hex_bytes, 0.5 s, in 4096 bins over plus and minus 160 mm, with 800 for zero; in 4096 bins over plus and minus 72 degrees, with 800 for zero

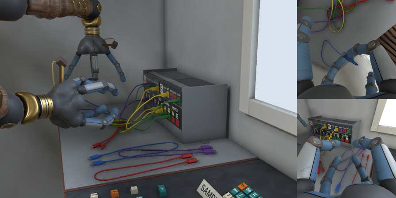R -123 208 864, 71 11 69, 44 69 -57, 55, tips 0 -37 179, 37 0 179, 0 37 178, -37 0 179. L -224 215 1258, -1 100 0, 24 0 -97, 10, tips 0 14 162, 116 0 177, 0 -15 162, -127 0 173. Base. Camera 1209, -1 23 97, 100 3 0

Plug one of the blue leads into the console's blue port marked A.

2FA37F87B9066AF7D0B808008008008008008008008008008008008009059FC7DB7F68063D6FFF800800800800800800800800800800800800800800800
